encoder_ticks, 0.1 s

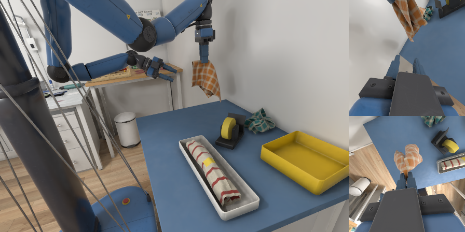R joints -29 43 72 0 -115 34, 586 60 281, 0 0 -100, -9 -100 0, 8. L joints 13 -23 122 41 -49 -104, 469 194 206, 83 -31 -46, -55 -37 -75, 38. Torso joints 761. Base. Camera 275 -688 397, 18 89 -42, 97 -24 -10
1722,2534,2873,2048,738,2429,8,2200,1781,3437,2520,1494,860,38,761,0,0,2048

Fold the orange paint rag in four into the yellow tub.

1722,2534,2873,2048,738,2429,5,2217,1772,3381,2676,1546,761,38,761,0,0,2048
